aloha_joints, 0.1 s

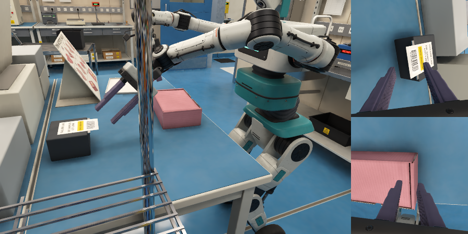R joints 102 26 -94 68 -62 97 -126, 507 -123 127, -23 21 -95, -21 -96 -17, 30. L joints 109 15 -125 73 -117 50 -8, 742 138 103, 76 11 -64, 64 2 77, 56. Torso joints 307. Base. Camera 746 837 431, -28 -85 -45, -95 30 3
[1.905, 0.256, -2.188, 1.276, -2.042, 0.877, -0.146, 0.44, 1.784, 0.460, -1.641, 1.181, -1.081, 1.694, -2.194, 0.24, 0.307, 0.000, 0.000, 0.000]

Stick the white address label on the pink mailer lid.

[1.901, 0.253, -2.188, 1.271, -2.044, 0.874, -0.147, 0.44, 1.784, 0.461, -1.641, 1.182, -1.081, 1.694, -2.194, 0.24, 0.306, 0.000, 0.000, 0.000]
